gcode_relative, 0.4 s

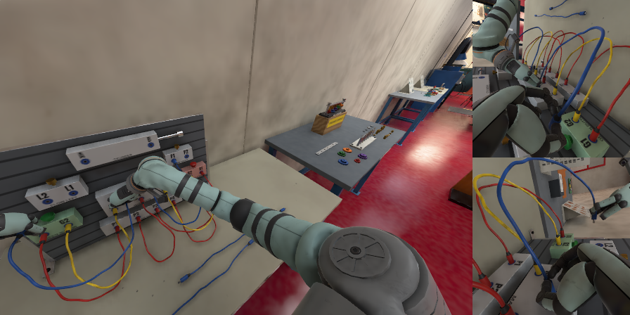R 601 12 193, 57 3 -82, 0 100 4, 1, tips 16 28 91, 16 46 91, 5 36 62. L 564 200 262, 58 14 -80, 0 98 18, 1, tips 16 -28 91, 23 -47 91, 5 -38 53. Base. Head -38 31. Camera 105 -54 637, 64 -52 -57, -61 -79 5

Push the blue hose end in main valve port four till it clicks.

T1 G91 G1 X1.4 Y0.9 Z1.7 A0.0 B0.0 C0.0 S0.0
T1 M100 (thumb) 0.6 4.1 -2.0
T1 M100 (index) 0.2 -3.2 -2.0
T1 M100 (middle) 0.0 0.1 -2.7
T2 G91 G1 X0.0 Y0.0 Z0.0 A0.0 B0.0 C0.0 S0.0
